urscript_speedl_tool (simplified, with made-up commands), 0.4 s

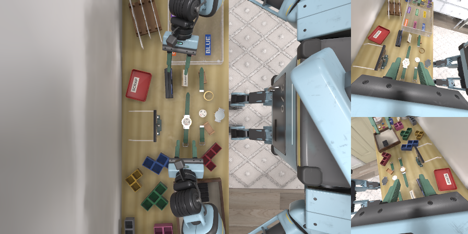R -22 720 176, -12 68 -72, -99 0 17, 51. L 8 723 -93, 1 70 71, 100 0 -1, 45. Base. Camera 1810, -4 100 1, 100 4 0

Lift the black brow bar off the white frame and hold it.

right: speedl(in_tool([0.000, 0.000, 0.000, 0.00, 0.00, 0.00]), a=5)
right: rq_move(138)
left: speedl(in_tool([-0.060, -0.160, 0.084, 0.00, 0.00, 0.00]), a=5)
left: rq_move(151)
set_base([0.000, 0.001, 0.000])
